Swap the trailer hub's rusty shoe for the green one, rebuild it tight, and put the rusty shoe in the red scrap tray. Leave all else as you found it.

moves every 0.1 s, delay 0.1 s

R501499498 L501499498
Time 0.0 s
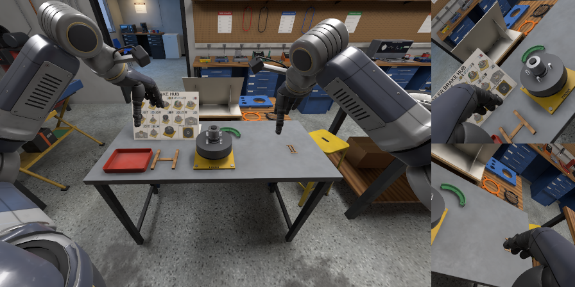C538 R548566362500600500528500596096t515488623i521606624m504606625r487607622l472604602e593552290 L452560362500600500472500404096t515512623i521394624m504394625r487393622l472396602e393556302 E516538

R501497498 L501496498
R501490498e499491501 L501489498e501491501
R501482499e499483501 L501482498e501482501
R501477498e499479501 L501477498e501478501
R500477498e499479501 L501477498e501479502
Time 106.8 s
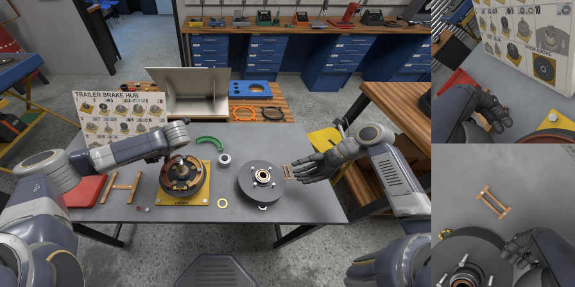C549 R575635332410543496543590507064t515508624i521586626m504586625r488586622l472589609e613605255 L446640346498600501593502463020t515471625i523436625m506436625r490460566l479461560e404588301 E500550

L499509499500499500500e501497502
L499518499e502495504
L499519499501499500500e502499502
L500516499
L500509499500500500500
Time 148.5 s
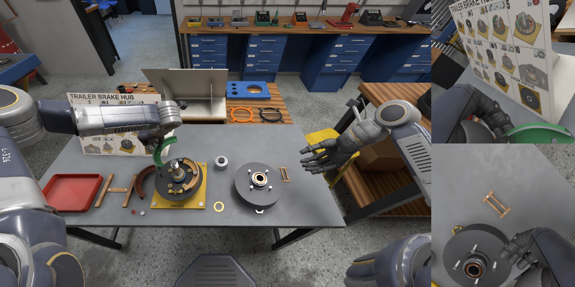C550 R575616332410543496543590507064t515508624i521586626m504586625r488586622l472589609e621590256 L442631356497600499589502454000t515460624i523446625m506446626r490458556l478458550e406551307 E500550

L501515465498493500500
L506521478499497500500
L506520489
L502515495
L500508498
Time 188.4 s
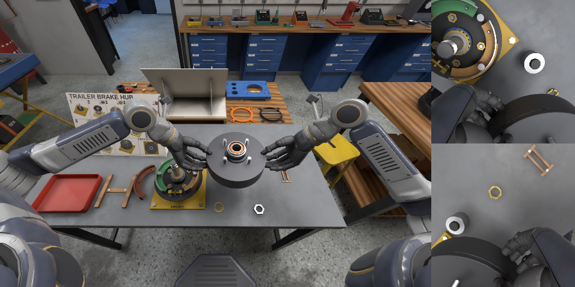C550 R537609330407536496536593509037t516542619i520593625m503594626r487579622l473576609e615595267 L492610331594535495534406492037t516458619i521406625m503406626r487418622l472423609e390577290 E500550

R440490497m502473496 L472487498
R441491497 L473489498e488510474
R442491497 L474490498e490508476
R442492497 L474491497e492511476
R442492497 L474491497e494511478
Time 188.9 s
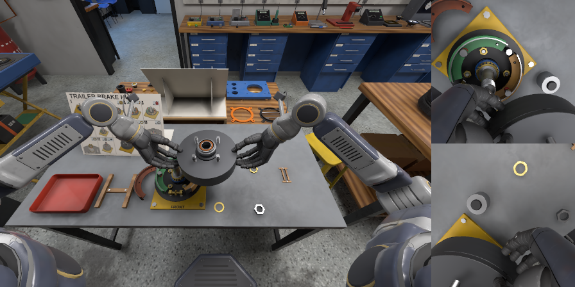C550 R514609332407536496536593509037t516542619i520593625m503594626r487580622l473576609e608593283 L469609332594535495534406492037t516458619i521406625m503405626r487418622l472423609e381578274 E500550

R443491497 L475490498e496509482
R443490497 L475490498e497508484
R445490497 L477490497e498507486
R449491497 L481492497e499507489
R459498496 L491498497
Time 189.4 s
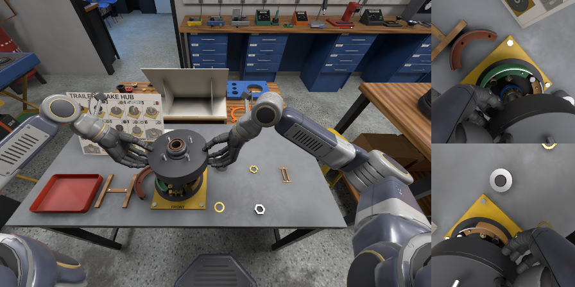C550 R489609333407536496536593509037t516542619i520593625m503594626r487580622l473576609e593589301 L444610334594534495534406492037t516458619i521406625m503405626r487418622l472423609e377579260 E500550

R470504496 L503505497
R481507495e491510501 L513508496
R487505495 L519505496
R488499495 L520499496
hold
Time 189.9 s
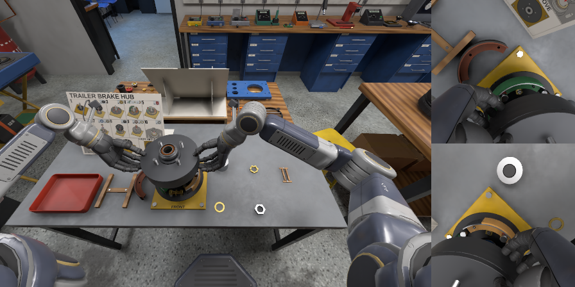C550 R484617333407536496536593509037t516542619i520593625m503594626r487580622l473576609e590592301 L440617334594534495534406492037t516457619i521406625m503405626r487418622l472423609e377583258 E500550

hold
hold
R490496496 L520498496
R493503496 L522506497
R493509496 L522511497
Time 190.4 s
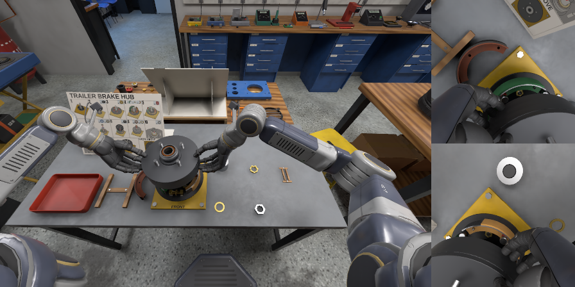C550 R485619333407536496536593509037t516542619i520593625m503594626r487580622l473576609e591593301 L440620334594534495533406492037t516457619i521406625m503405626r487418622l472423609e378584258 E500550

R490510496 L519512497e505512502
R488512495 L517513496e505512501
R487512495 L516512496
R487512495 L517512496
R488511496e495512495 L518512496
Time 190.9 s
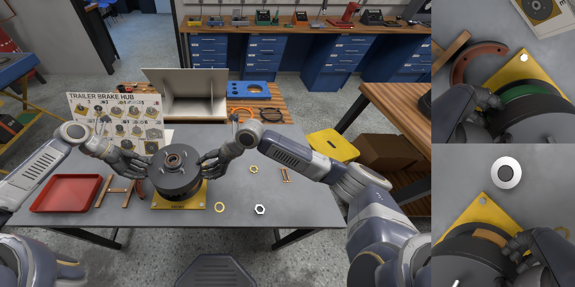C550 R485631333407536496536593509037t516542619i520593625m503594626r487580622l473576609e591599296 L441632334594533495533406492037t516457619i521406625m503405626r487418622l472423609e379589257 E500550

R489510496e495510495 L519511496
R489508496e495511495 L518509497
R489505495 L517506497
R490502495 L515504496
R492500496501500505500 L514502496501501495500
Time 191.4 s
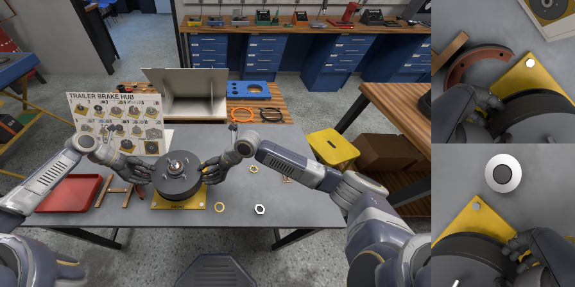C550 R486642333407536496535593509037t516542619i520593625m503594626r487580622l473576609e591604293 L441642334594533495533406492037t516457619i521406625m503405626r487419622l472423609e381594256 E500550

R493500496501500503500 L512501497502501498500
R494502496501500501500 L511503497501501499500
R494503497501500500500t502516493i500473498m501482498r500498500 L510505497500501499500t501483493i499526498m501518498r500502500
R494503497t500507498i500492501m500495500r500501500 L511505497500501499500t500492497i500507500m500504499r500499500
Rt499502500i500504500m500504500r500504500l500501500 Lt500497500i500496500m500496500r500496500l500499500
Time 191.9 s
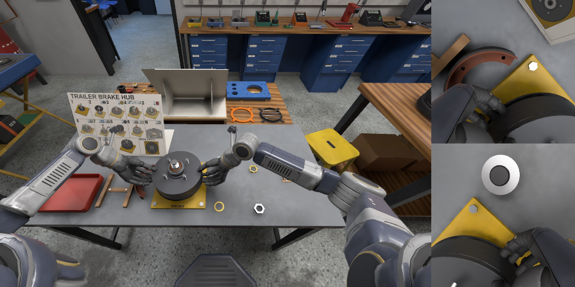C549 R486644335407537497537592510037t517537620i520589625m503590626r488576622l473576609e589605294 L440645336593536496536407490038t518464621i521412625m503412626r487424622l472423609e381596258 E500550

Rt499501500i500505500m500505500r500505500l500503500 L511503497t499498500i500494500m500494500r500495500l500497500
Rt499500500i500506500m500506500r500505500l500504500 Lt499499500i500494500m500493501r500495500l500496500
R495502498t499499500i500506500m500506500r500505500l500505500 Lt499500500i500493500m500491501r500495500l500495500
R495502498499499501500t498481503i500507500m500509500r500507500l501507500 Lt498518502i500491500m500487500r500494500l501493500
Rt498469503i500508499m501511499 Lt497529502i500491499m501485499
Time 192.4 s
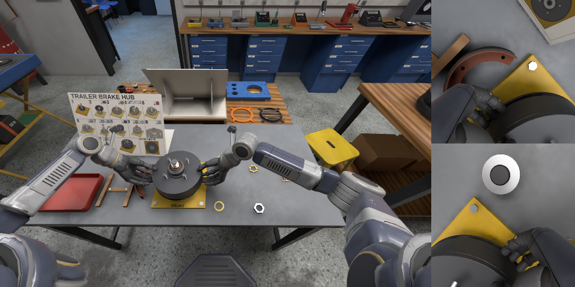C549 R485644335407538497537592510047t516532622i520593626m503593626r488584622l473583610e589605295 L440644336593537496536407490045t517469622i521409626m503410626r487416622l472416609e381595259 E500550

Rt499474503i501508499m501512499 Lt498527502i500490499m501483499
Rt500488501i501509499m502512499l499503500 Lt499512501i500489498m502482499l500498500
Ri501509498m501513498 Li499489498m502481498
Rm501513499 Li499488498m502480498
Ri500509498m501513499 Lm502479498
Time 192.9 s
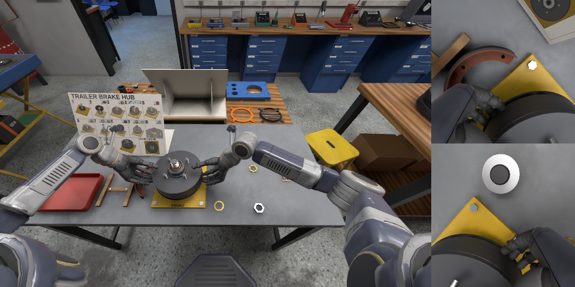C549 R485643336408538497537592510074t515508624i521595626m504597625r488587622l472589609e589605296 L440644336593537496536407489072t515493624i522406626m504407625r487414622l472411609e381595260 E500550

Ri500509498m500513499 Li499488497m502478497
Ri500510498m500514499 Li499488497m502477497
Rm500514498 Li499487497m502477497
Ri500510497m500515498 Lm502476497
Ri500510497m500515498 Li498487497m502475496
Ri500510497m500515498 Lm502474496
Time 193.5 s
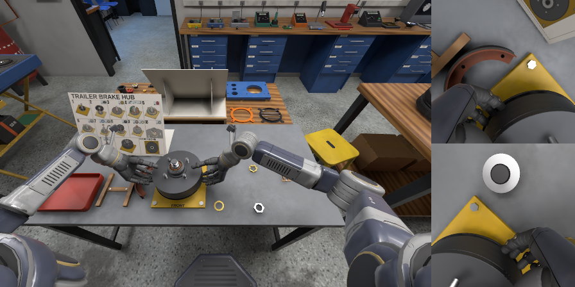C549 R485643336407538497537592510075t515508625i521597625m505598625r488587622l472589609e589605297 L440643337593537496537408489074t515493624i522404626m504404625r487414622l472412609e381595260 E500550

Rm500516499 Li498487496m502474495
Lm502473495
Rm499516498 Lm502473495
Lm502472494
Ri500494502m498518498
Ri500489502m498519498 Lm502471494
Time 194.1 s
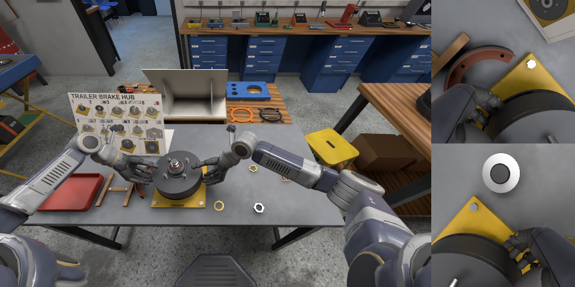C549 R485643336408538496537592510078t515508624i521604623m505598625r488587622l472589609e589605297 L440643336593537496537408489075t515493624i521403625m504403625r487414622l472412609e381595260 E500550

Ri500487502
Ri500491501m498520498 Lm503471494
Ri500492501m498521498
Ri500491501 Lm503470493
Rm497523497 Li498489497
Ri499491500
Rm497524496 Lm503470493
Ri499491500m497525496
hold
Ri500491501m497526495 Lm503469493
Ri500490501m497527495
Rm497527494 Li498490497m503469492
Rm498528494
Ri500489501
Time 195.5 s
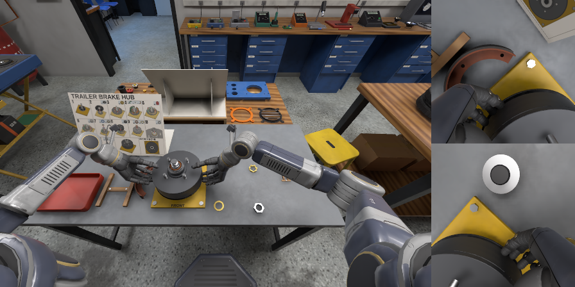C549 R485643336407538497537592510072t515508625i521592625m504597626r488587622l472589609e588605297 L441643336593537496537408489076t515493624i521401625m504402625r487414622l472412609e380595261 E500550

Rm498529493 Li497491498m503469492
Ri500488501
Rm497530493
Ri500488501m497531492 Li498492498
Ri500487501
hold
Rm498532491 Li498492498
Ri500486500
Li498493498
Rm499511496
Rm501480506
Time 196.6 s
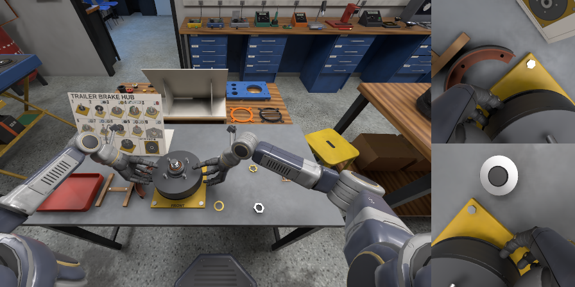C549 R485644336408539497538592510085t515508625i521587625m502628618r488587622l472589609e588605296 L440643336593537496537408490076t515493624i520402626m504401625r487414622l472412609e380594260 E500550

R493500498500499502500i500492501m502473508
R496501498500499500500i500493501m502475504 L503512498500501498500
R500502498500499499500m501483501 L500512498500501500500i499493498
R504502498500499498500i500495500m500489500 L496512498499501502500
R508500499500500497500i499498500m500492500e505494501 L492510498499500502500i499491497
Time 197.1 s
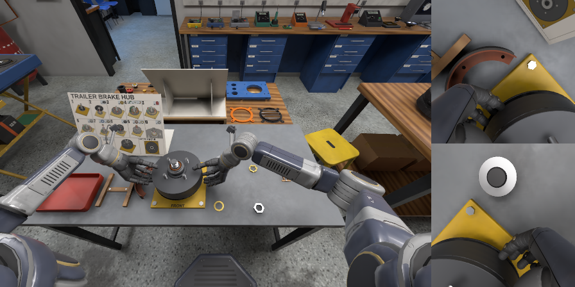C549 R486645335409541496540591510066t515508625i521583626m504594625r488587622l472589609e589604296 L440643336592539495539408489075t515493624i520405626m506402625r487414622l472412609e380594260 E500550

R512496500500500498500i500503500m500494500e508493499 L489504499500500500500i500498499m499487497
R514492499i500505500e510495495 L487493498i501508501m498520506
R513486497i500503499e509494497 L489485497i501511502m498527507
R511479498i500502499 L492478497i501511501m499525504e494486500
R511470499 L491470499i501508501m499516501
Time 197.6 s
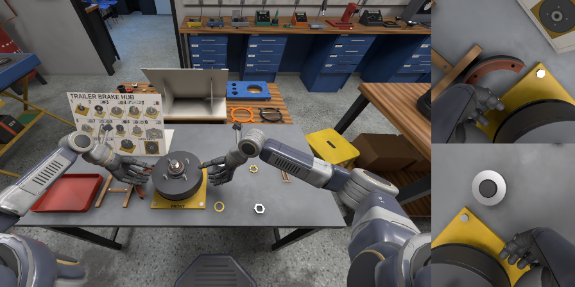C549 R493640334410543496543590510063t515508625i521585626m504586625r488587622l472589609e593601294 L434641335591541495540409489077t515493624i520405625m505397625r487413622l472412609e380592257 E500550

R513465500 L488464500i500507500m499511500
R511469499 L489468500i500504500m500507500
R508477499 L493477499m500505500
R505488499 L497488499m500503500
L500496499
